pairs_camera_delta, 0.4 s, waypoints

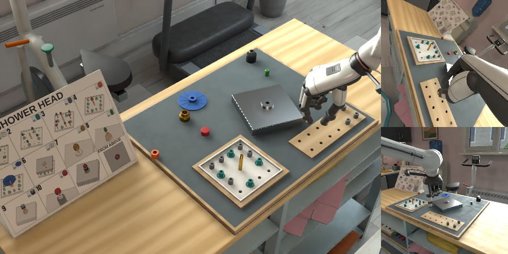R 360 -23 1519, -1 72 69, -99 -10 10, 7, tips 21 46 177, 22 87 179, 9 62 105, -14 57 94, -30 56 85. Base. Camera 2008, 0 -72 -69

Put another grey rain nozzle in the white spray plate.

position x=+85 y=-35 z=+42 rotation rx=-0.2 ry=-1.5 rz=-3.0 thumb thumb_x=+0 thumb_y=-1 thumb_z=+0 index index_x=+0 index_y=+0 index_z=+0 middle middle_x=+0 middle_y=+0 middle_z=+0 ring ring_x=+0 ring_y=+0 ring_z=+0 little little_x=+0 little_y=+0 little_z=+0 | base forward=+0 left=+0 turn_left=+0.0
